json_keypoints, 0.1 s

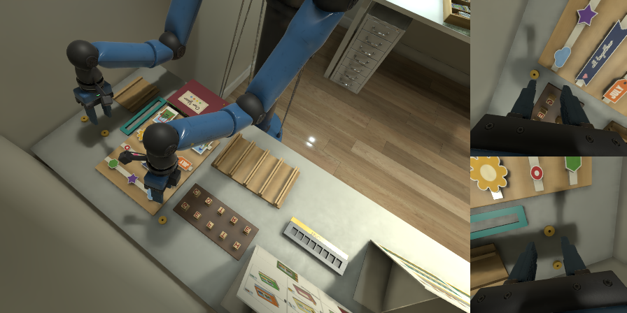R 628 -195 87, 24 2 -97, 97 10 24, 42. L 663 165 111, 24 2 -97, -89 -40 -23, 42. Base. Camera 729 433 788, -39 -25 -89, -67 74 8
{"right": {"points": [599.8, -198.1, 203.2, 598.5, -198.5, 79.2, 658.3, -192.2, 94.1]}, "left": {"points": [634.7, 162.4, 227.1, 635.4, 152.7, 103.5, 690.7, 177.9, 117.6]}, "base": [0.0, 0.0, 0.000]}

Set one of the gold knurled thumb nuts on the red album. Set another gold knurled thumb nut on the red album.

{"right": {"points": [600.1, -198.1, 184.2, 598.8, -198.4, 60.2, 658.6, -192.1, 75.1]}, "left": {"points": [635.0, 162.4, 209.4, 635.8, 152.8, 85.8, 691.1, 178.0, 100.0]}}
